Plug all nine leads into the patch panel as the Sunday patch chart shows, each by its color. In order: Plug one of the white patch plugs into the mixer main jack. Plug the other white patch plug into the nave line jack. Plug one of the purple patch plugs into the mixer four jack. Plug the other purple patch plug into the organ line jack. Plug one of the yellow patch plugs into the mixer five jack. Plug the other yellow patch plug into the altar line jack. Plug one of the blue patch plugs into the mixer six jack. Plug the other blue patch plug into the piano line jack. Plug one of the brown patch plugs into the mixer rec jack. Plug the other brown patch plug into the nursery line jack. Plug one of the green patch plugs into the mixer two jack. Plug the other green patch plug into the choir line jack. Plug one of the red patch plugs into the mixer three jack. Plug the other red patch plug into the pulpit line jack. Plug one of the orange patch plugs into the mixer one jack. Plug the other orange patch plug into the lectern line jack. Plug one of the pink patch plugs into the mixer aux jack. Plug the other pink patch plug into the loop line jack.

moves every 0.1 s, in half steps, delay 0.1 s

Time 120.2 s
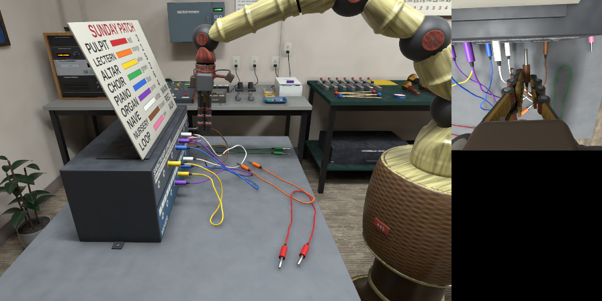C525 R479587487495600500502500600012e582490465

R500500500
R500498500
R499498498
R499500498
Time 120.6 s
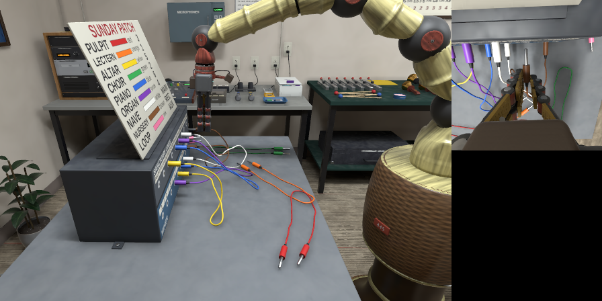C525 R478588487495600500502500600012e582491466

hold
hold
hold
R500492500502498499500
R494490499
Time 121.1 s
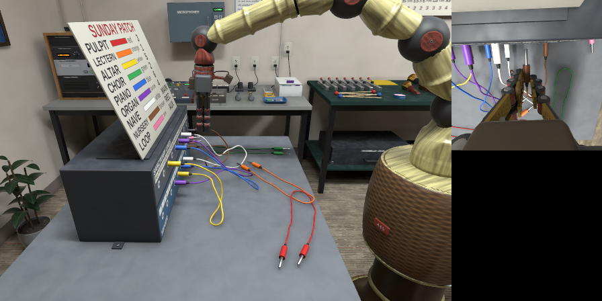C525 R478589487495600500502500600012e581492466

R489492499503498500500
R484496500
R482494499
R479496499
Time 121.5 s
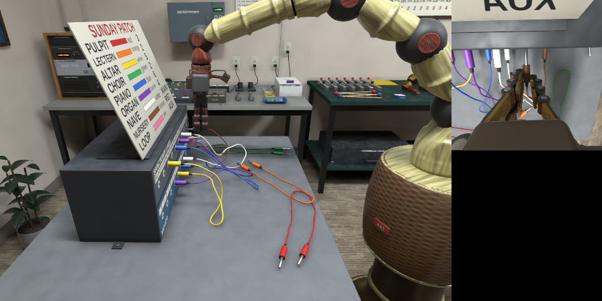C525 R475588487495600502501498600012e578495465

R474496500
R470496501
R466496502
R463496501
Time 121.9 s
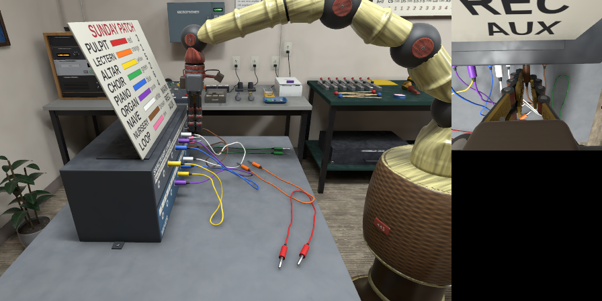C525 R470588488497600501501499600012e573501466

R467496500
R474496500
R480496500
R490496500
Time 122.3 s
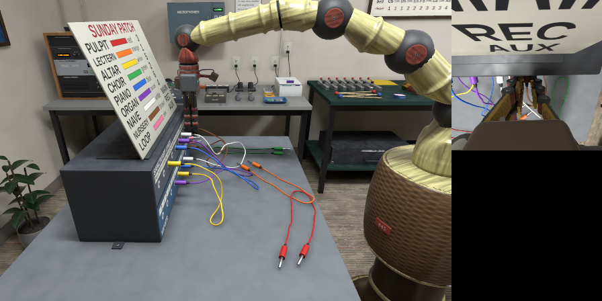C525 R468588488499600501501499600012e569506466

R494496499
R500496500
R500494500499500506500
hold
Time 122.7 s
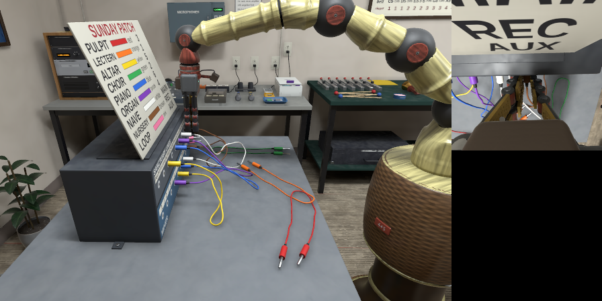C525 R468588488497600502501498600012e572502466

R497494500
hold
R497494500501500504510
R497494500501500504506
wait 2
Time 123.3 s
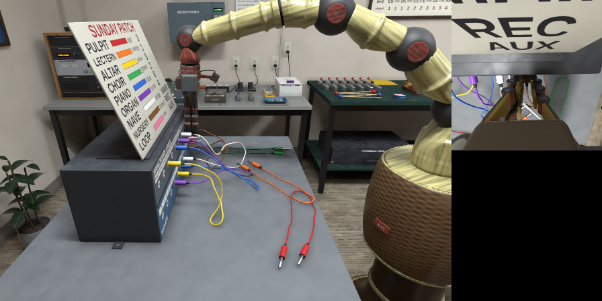C525 R468588488497600501501499600012e572502466

hold
hold
R506492498
R513470497
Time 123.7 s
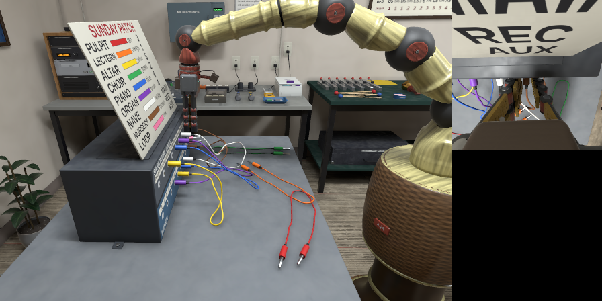C525 R467588488496600501501499600018e573501466

R524450499500506500513
R551462506501526502500
R580494514500550503500
R597518520500566503500
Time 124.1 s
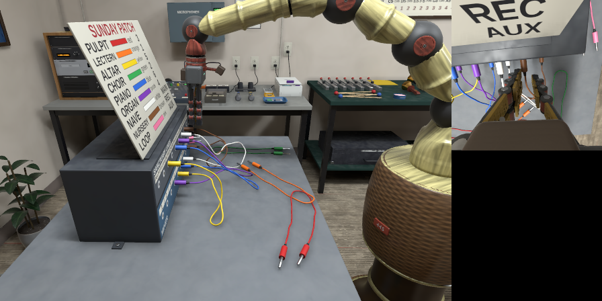C525 R477583489495600503520499598025e582491466

R599524522501572502500
R594530520501572502500
R588528518501572502500
R582526517502572499500
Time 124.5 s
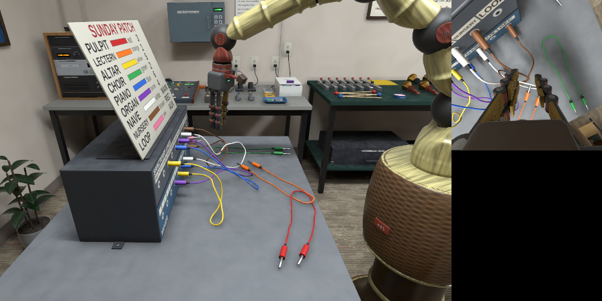C525 R496589494494600506566500575031e595481466

R576522516502574499500
R570520514503574500500
R565518512503572500500
R557516511504572499500
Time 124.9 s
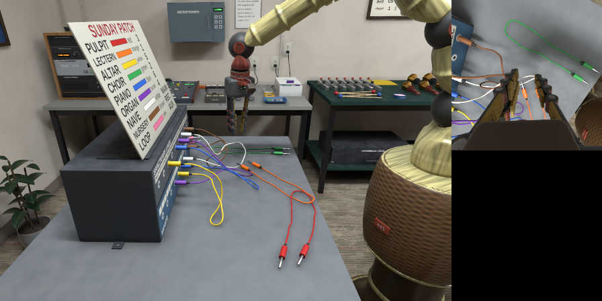C525 R509594497497600509593500536031e601477465

R554516511504572499500
R546512510504572499500
R545512508502574499500
R542510508502574499500
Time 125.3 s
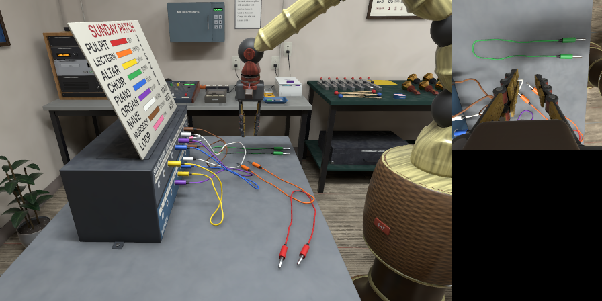C525 R520598500503599511597500477031e605475466

R542510508503572498500
R542510508503572498500
R543512509503572498500
R541512511503574498500
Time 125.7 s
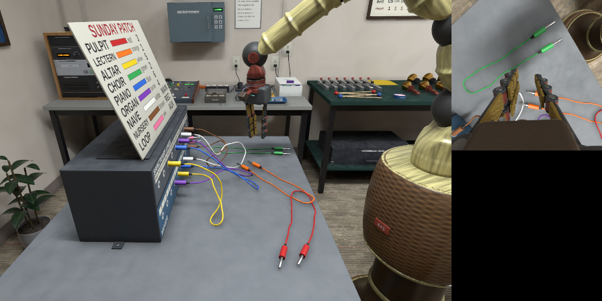C525 R529601502510599510572500431031e606476467

R540510509503574498500
R542510508503572498500
R543510509500572497500
R541510511500572497500
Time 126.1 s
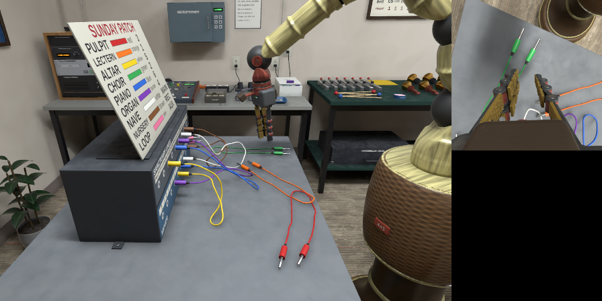C525 R537604505515599504527500404031e607476470

R540510512500570497500
R533510507500558497500
R527506505500544497500
R516500500502524499500
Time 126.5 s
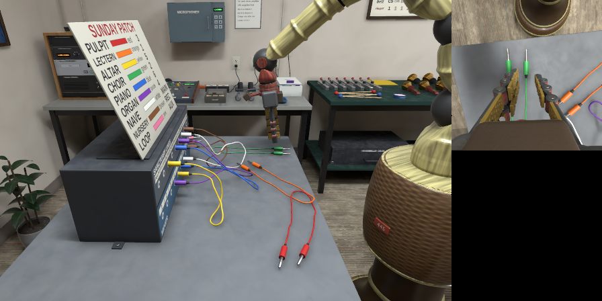C525 R544607507517599497484500401031e609476473

hold
hold
hold
R503498500
hold
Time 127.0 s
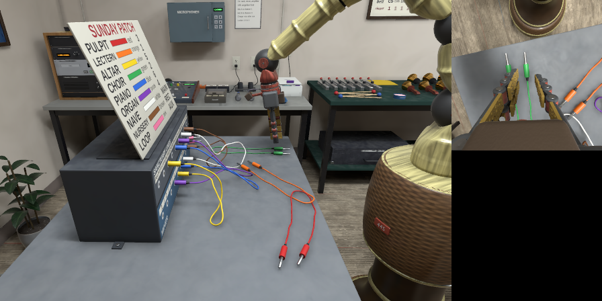C525 R544607507517598497480501402031e609476473

R504496499
R506494498
hold
hold
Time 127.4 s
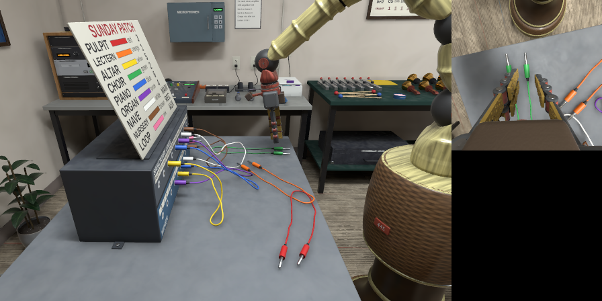C525 R545607507517598497480501402031e609476473

hold
R500518500500498500500
R497538500500494500500
R496552498500494500500
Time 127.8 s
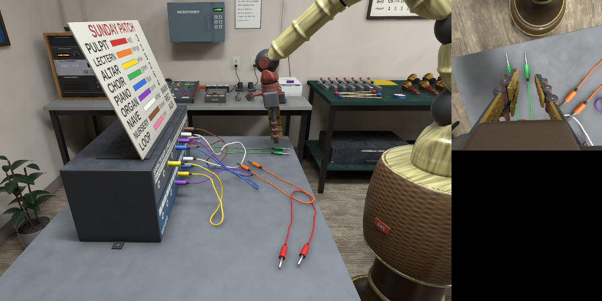C525 R545610507517598497482500402031e607478474

R496548498500494500500
R500542497
R503530498
R504514499
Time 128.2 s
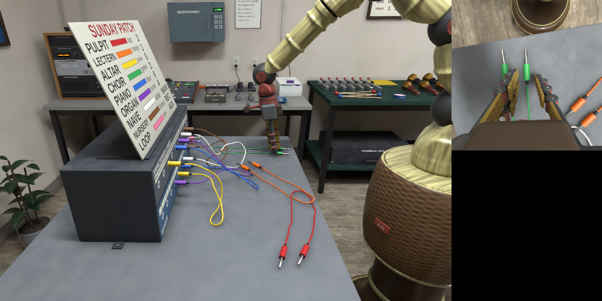C525 R544620507518598498485500401031e602482476

hold
R503500498498500501469
R503502498
hold
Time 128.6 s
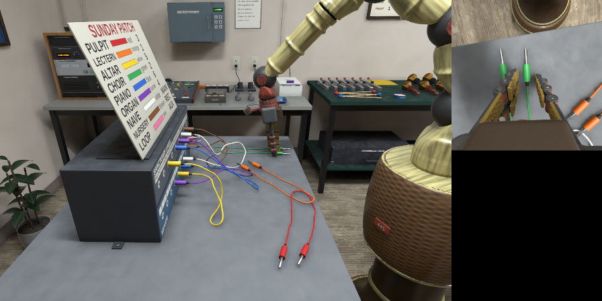C525 R544621507517599498485500401031e602482476

hold
hold
hold
hold
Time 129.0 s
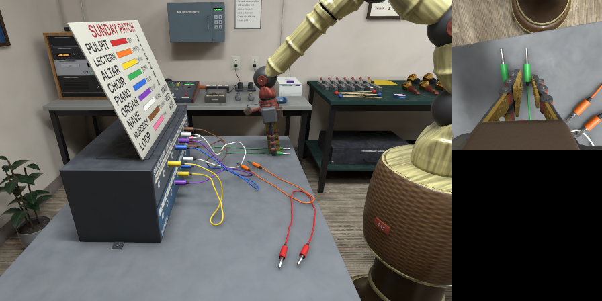C525 R544621507517599498485500401013e602483476

hold
hold
hold
hold
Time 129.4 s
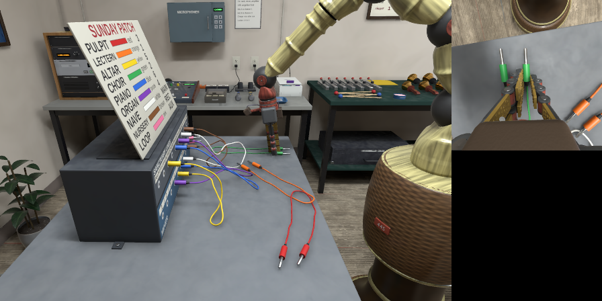C525 R544621507517598498485500401012e602483476

hold
R503470498500498500500
R502440496500490500500
R494418482500468500500
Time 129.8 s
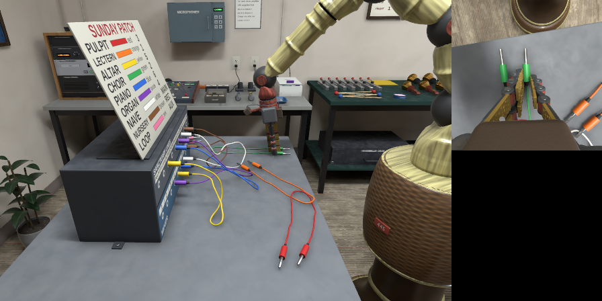C525 R544618507517598498487500401012e605480475

R489418463500444500500
R477424442500430500500
R469432428500426500500
R464438419499426498500
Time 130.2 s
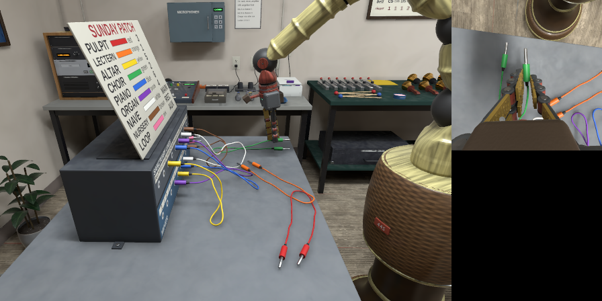C525 R540602498516599505527501404012e610473465

R465442416499426498500
R463440417498426501500
R466442418497426500500
R465446416497426500500
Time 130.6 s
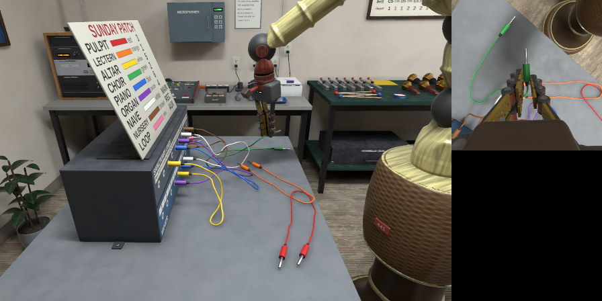C525 R532590480512598514574501432012e614469455

R460452417498426501500
R457460417498426501500
R453466417497426500500
R450472417497426500500
